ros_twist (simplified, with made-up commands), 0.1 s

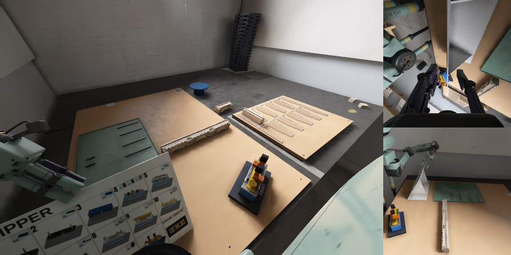R 509 113 283, -41 -52 -75, 87 1 -49, 43. Base. Camera 230 -44 577, 67 -41 -62, -52 -86 0

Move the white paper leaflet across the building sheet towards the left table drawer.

twist: {linear: {x: 0.011, y: -0.116, z: 0.112}, angular: {x: 0.39, y: -0.34, z: 0.00}}
gripper: {position: 0.060}
cmd_vel: {linear: {x: 0.000, y: 0.000}, angular: {z: 0.00}}
